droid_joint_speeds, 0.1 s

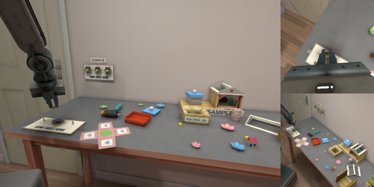R joints 18 15 7 134 64 10 96, 503 -51 79, 47 9 -88, 19 -98 1, 12. Torso joints 382. Base. Camera -142 -286 294, 94 -23 -26, -23 -97 2

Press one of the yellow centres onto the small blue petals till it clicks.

[1.04, 0.03, 0.96, 0.26, 1.22, -0.30, -1.35, 1.00, 0.005, 0.000, 0.000, 0.00]
